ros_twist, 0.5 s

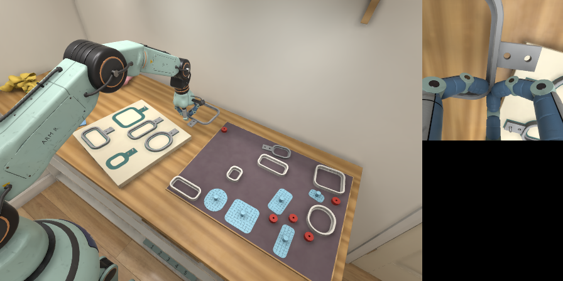R 686 38 901, 11 -5 -99, -89 45 -12, 3, tips 0 -14 132, 5 4 132, -6 5 132. Base. Camera 81 -439 1551, 60 34 -72, 53 -85 4

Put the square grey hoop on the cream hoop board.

twist: {linear: {x: -0.005, y: 0.018, z: 0.028}, angular: {x: 0.04, y: 0.00, z: -0.27}}
gripper: {position: 0.008}
thumb: {thumb_x: 0.000, thumb_y: 0.000, thumb_z: 0.000}
index: {index_x: 0.002, index_y: -0.001, index_z: 0.001}
middle: {middle_x: 0.000, middle_y: 0.000, middle_z: 0.000}
cmd_vel: {linear: {x: 0.000, y: 0.000}, angular: {z: 0.000}}
